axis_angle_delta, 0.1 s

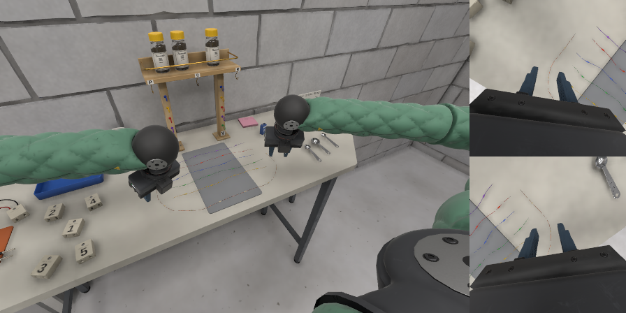R 558 -445 66, 33 -21 -92, -53 -85 0, 39. L 580 -37 66, 37 15 -92, 37 -93 -1, 39. Camera 136 -46 504, 68 -37 -63, -48 -88 0

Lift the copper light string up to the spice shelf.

right position: 0.3 -0.3 -1.2; rotation: 0.20 0.15 0.97 0.3; gripper: 2.7
left position: 0.3 -0.3 -1.2; rotation: -0.56 0.40 0.72 0.7; gripper: 2.7
